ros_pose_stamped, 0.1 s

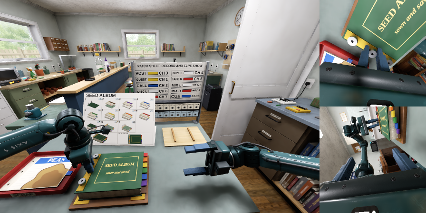R 370 -109 149, -3 100 -6, -1 -6 -100, 96. L 418 248 82, 2 -1 -100, -92 -39 -2, 19. Base. Camera 121 -4 472, 90 -4 -43, -4 -100 0
right_pose: {position: {x: 0.3699, y: -0.1091, z: 0.1493}, orientation: {x: -0.729, y: -0.008, z: 0.014, w: 0.684}}
right_gripper: {position: 0.0963}
left_pose: {position: {x: 0.4179, y: 0.2483, z: 0.0823}, orientation: {x: -0.833, y: 0.554, z: -0.010, w: 0.002}}
left_gripper: {position: 0.0188}
base: {forward: 0.0000, left: 0.0000, turn_left: 0.000}

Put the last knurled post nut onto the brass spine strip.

right_pose: {position: {x: 0.3701, y: -0.1091, z: 0.1491}, orientation: {x: -0.729, y: -0.008, z: 0.014, w: 0.684}}
left_pose: {position: {x: 0.4179, y: 0.2483, z: 0.0813}, orientation: {x: -0.832, y: 0.554, z: -0.010, w: 0.002}}
left_gripper: {position: 0.0338}
